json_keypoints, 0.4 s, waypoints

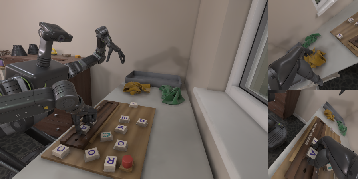R 470 -229 38, 0 0 -100, 6 100 0, 22, tips 16 21 124, 15 71 125, 6 45 63, -10 43 56, -22 42 51. L 427 317 242, 0 0 -100, -100 0 0, 96, tips 15 12 123, 21 -106 124, 4 -106 125, -13 -107 122, -28 -104 102. Base. Camera 757 -692 412, -16 93 -34, 98 19 6
{"right": {"points": [470.2, -228.5, 158.3, 468.7, -249.4, 38.3, 471.2, -207.8, 38.3], "thumb": [16.2, 21.1, 124.4], "index": [14.6, 70.7, 125.3], "middle": [6.4, 44.8, 62.7], "ring": [-10.0, 43.2, 55.8], "little": [-21.9, 41.6, 50.8]}, "left": {"points": [427.2, 316.6, 362.5, 368.8, 316.5, 242.6, 484.8, 316.7, 242.3], "thumb": [15.1, 12.0, 123.1], "index": [21.1, -105.7, 124.2], "middle": [4.0, -106.2, 125.3], "ring": [-12.5, -106.9, 121.5], "little": [-28.1, -104.4, 102.2]}, "base": [0.0, 0.0, 0.000]}

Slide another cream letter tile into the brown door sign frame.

{"right": {"points": [465.4, -263.2, 192.5, 463.1, -285.8, 72.4, 466.6, -239.8, 72.6], "thumb": [16.2, 18.0, 124.4], "index": [14.5, 74.3, 125.3], "middle": [6.4, 43.8, 67.7], "ring": [-10.0, 41.7, 59.8], "little": [-21.4, 40.1, 53.8]}, "left": {"points": [426.8, 316.1, 362.7, 368.6, 316.1, 242.8, 484.6, 316.2, 242.6]}, "base": [-0.1, 0.0, 0.000]}
